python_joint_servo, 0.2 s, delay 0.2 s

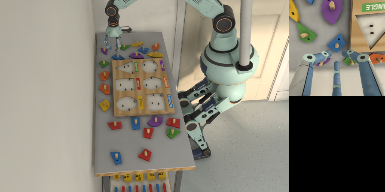R joints 10 38 81 2 51 -67, 549 -105 826, 0 0 -100, 57 82 0, 30, tips 0 -23 147, 20 12 147, -20 12 147. Torso joints 198. Base. Camera 568 1567 1952, -9 -74 -67, -99 11 1
arm.servo_j([0.182, 0.657, 1.412, 0.042, 0.896, -1.169])
arm.gripper.move(0.030)
arm.move_thumb(0.000, -0.023, 0.147)
arm.move_index(0.020, 0.012, 0.147)
arm.move_middle(-0.020, 0.012, 0.147)
torso.move(0.198)
base.move(0.000, 0.000, 0.000)

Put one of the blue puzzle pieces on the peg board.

arm.servo_j([0.182, 0.662, 1.454, 0.042, 0.847, -1.172])
arm.move_index(0.020, 0.011, 0.147)
arm.move_middle(-0.020, 0.011, 0.147)
